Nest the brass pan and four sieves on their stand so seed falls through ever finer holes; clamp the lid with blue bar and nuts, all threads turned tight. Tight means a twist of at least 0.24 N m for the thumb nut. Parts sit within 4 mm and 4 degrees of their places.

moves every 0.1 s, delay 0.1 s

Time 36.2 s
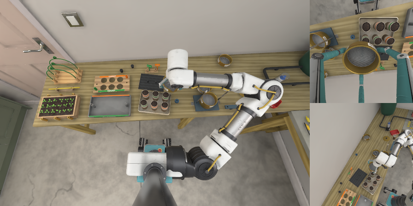C570 R527670350505597523420490559110t500439699i553530699m446531699e609616307

B495478509
B494469513
B492461517
R504499499 B490453520
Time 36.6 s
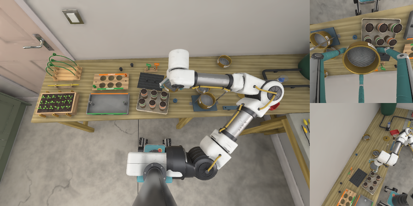C570 R529670350506597523420491559110t500439699i553530699m446531699e611616306

B489447522
B488442525
B487437527
B486433528
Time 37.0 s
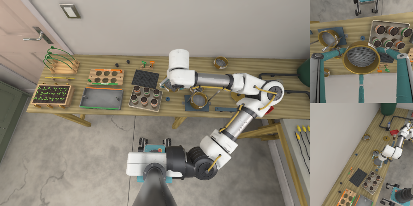C570 R528670350505597523420490559110t500439699i553530699m446531699e609616306

Ri482491500 B486431529
B486430530
B486429530
B486430530
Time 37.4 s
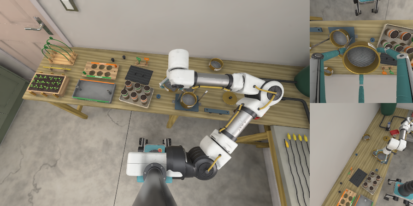C570 R528670350505597523420490559110t500439699i553531700m446531699e607616306

B486433529
B487436527
B488441525
B489446523
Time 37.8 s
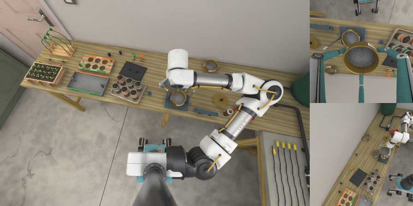C570 R526670350505597523420490559110t500439699i553531700m446531699e606616307

B490453520
B491460517
B493469514
B495477510
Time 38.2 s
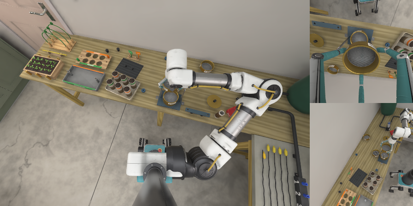C570 R525670350505597523420490559110t500439699i553531700m446531699e604615307

B497486506
hold
hold
R497501499 B500500500
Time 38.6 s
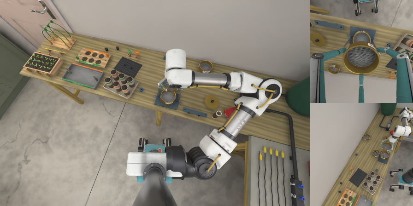C570 R524670350505597523420490559110t500439699i553531700m446531699e604615308

R499514498
R503531498
R504550498
R502562499
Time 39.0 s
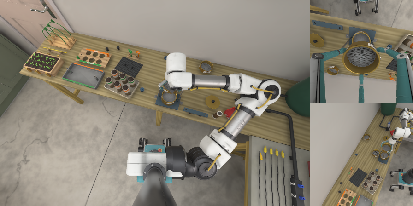C570 R526677350506597523420490559110t500439699i553531700m446531699e609618308

R500568498e510535505
R500568498
R499560498
R498550498
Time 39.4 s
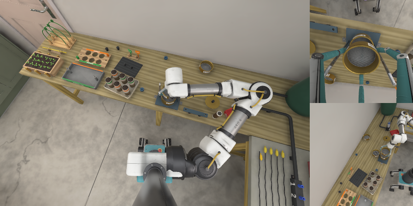C570 R527700349505597523420490559110t500439699i553531700m446531699e611629310

R498535499
R498522499
R499510499
hold
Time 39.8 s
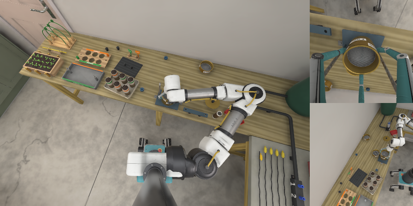C570 R527712349505597523420490559110t500439699i553531700m446531699e611637312

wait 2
Rt500509500i487493500m514493500
R499499499t500503500i496498500m505497500
Rt500499500i501500500m499500500
R499496499t500499500i501501500m499500500
R499484499t500498500i501501500m499501500
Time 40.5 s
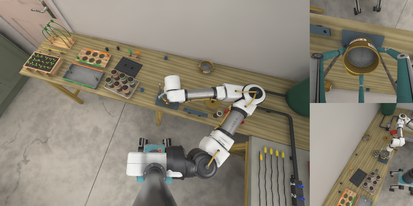C570 R527713349505597523420490559114t500438699i554532699m444532699e612638312

R499468499t500498500i502501500m498501500
R499450499t500494500i504502500m495503500e501471492
R499439498t500491500i507504500m493504500
R498432499i506503500m496503500
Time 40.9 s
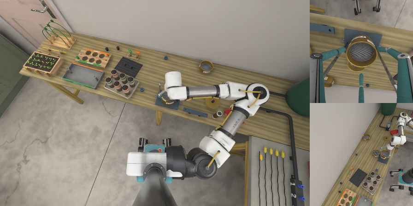C570 R527702350505597524420490559122t500433699i557534700m440534699e612634311

R498431499
R501432501501502500500
R506436505503505501500e503472485
R520451516506509502500
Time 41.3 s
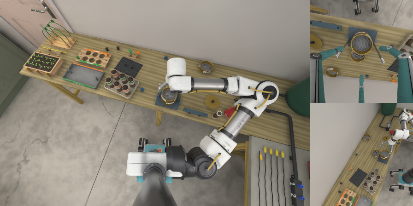C570 R527678350505597524421489560131t500428699i562536700m438536699e610622308

R534469528508511502500
R545491537508512503500
R548507541508513503500
R548518541507513504500
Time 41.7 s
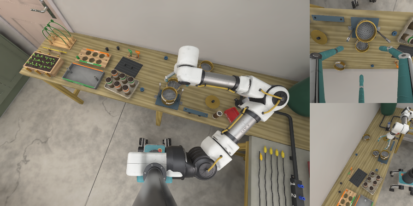C570 R539668360505595531429481568131t500428699i562536700m438536699e615619302

R547523540507512504500
R546526540506512504500
R545528539506512504500e520525484
R544530539505512505500e516522486
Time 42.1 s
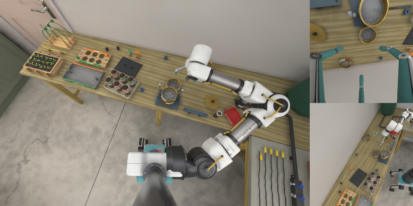C570 R555677375506593537442473576131t500428699i562536700m438536699e623628297

R544531538504512505500
R544532538502512505500
R544532538501512505500
R543532538500512506500
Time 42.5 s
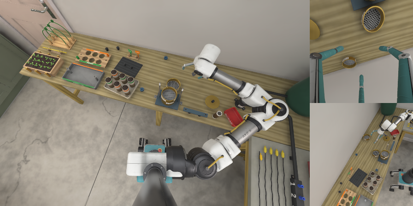C570 R571688389505592539455467583131t500428699i562536700m438536699e627635293

R543532538499512506500
R544532539498512506500
R544532539497512505500e491509514
R543531540496512505500e486510520
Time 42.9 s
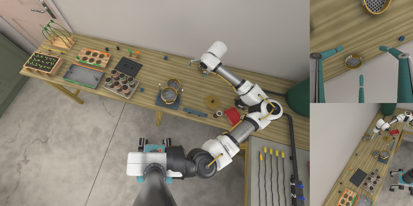C570 R587700403504593536470466589131t500428699i562536700m438536699e627641295

R543531539495513505500e481508524
R543531539495513505500
R542530538494512505500
R537526533495511504500
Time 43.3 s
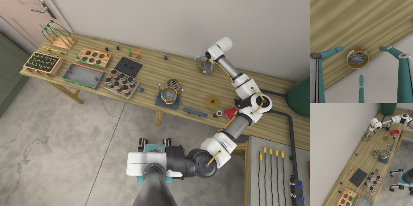C570 R602712416502596529486471595131t500428699i562536700m438536699e621644303

R530521527496509503500
R519513516498506501500
hold
R501500500
